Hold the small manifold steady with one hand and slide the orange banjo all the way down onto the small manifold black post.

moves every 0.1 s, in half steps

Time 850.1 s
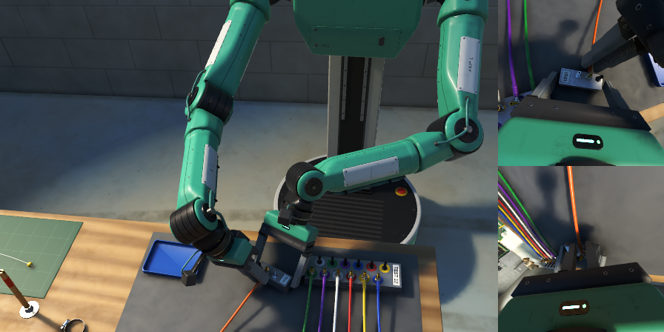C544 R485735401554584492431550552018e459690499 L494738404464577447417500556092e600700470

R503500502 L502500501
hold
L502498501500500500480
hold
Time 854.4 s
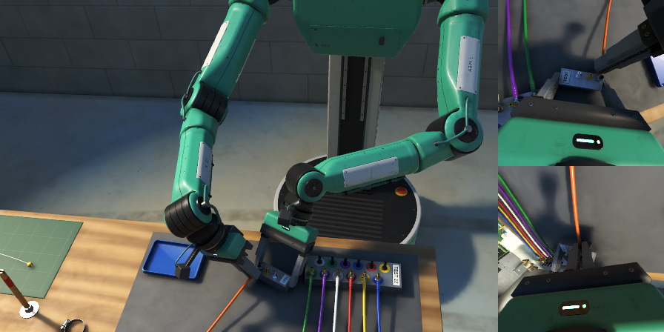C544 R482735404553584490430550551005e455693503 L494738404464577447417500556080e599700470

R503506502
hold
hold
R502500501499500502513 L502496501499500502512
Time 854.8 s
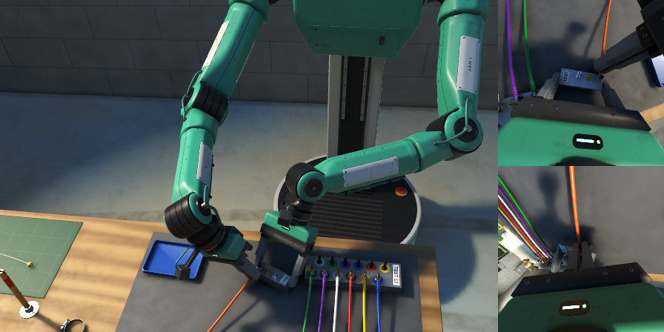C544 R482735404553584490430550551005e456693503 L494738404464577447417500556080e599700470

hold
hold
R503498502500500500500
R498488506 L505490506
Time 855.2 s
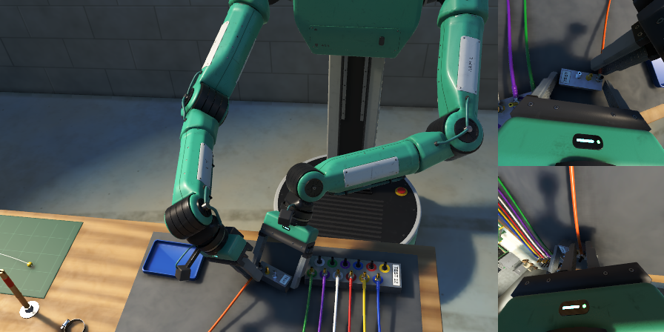C544 R482736403553584490430550551018e456693502 L494738404464576447417500556092e600700470

R490474508 L511476515
R482458512 L517458524
R476442520 L520444531
R476434527 L523436533
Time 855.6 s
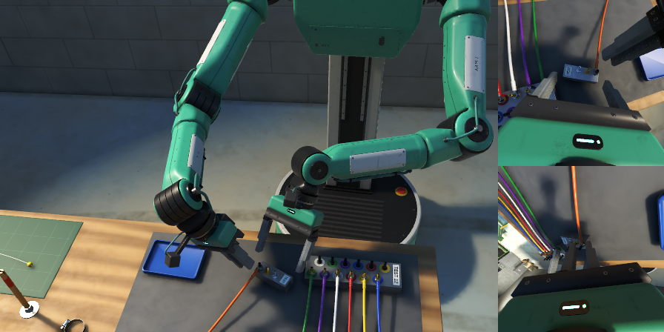C544 R478727406553584490430550551018e451691504 L497730408464576446417500556092e604699468

R483434532 L524434536
R490442532 L523444530
R495456528 L517456524
R499472519 L511472515
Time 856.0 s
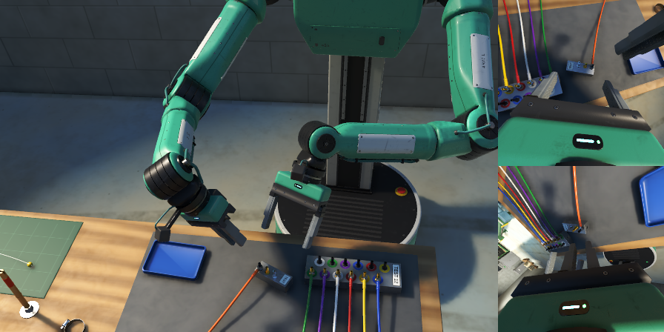C544 R475715412553584489430550551018e444691508 L501717415464576446417500556092e609697466

R502486508 L507486507
L503496502
hold
hold
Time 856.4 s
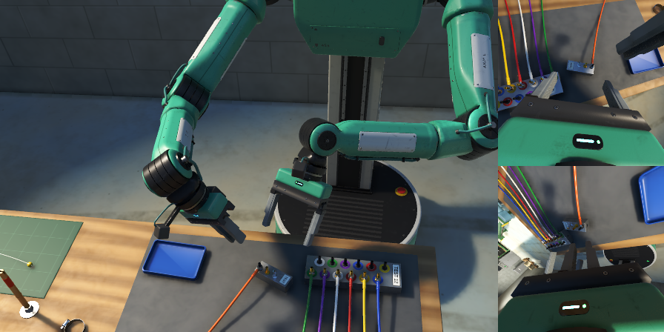C544 R475714413553584490430550551018e444690509 L502717415464576447417500556092e609696466

hold
hold
hold
hold
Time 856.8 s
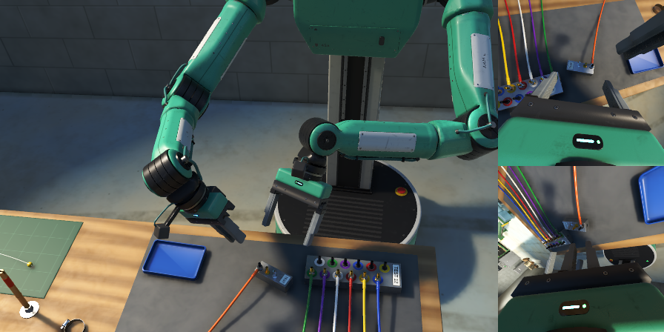C544 R475714413553584490430550551018e444690509 L502717415464576447417500556092e609696466

hold
hold
hold
hold
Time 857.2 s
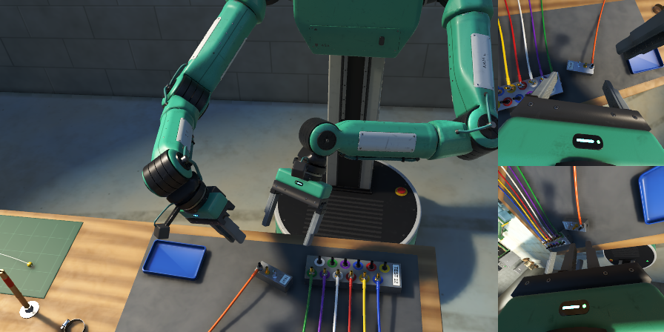C544 R475714413553584490430550551018e444690509 L502717415464576447417500556092e609696466

done
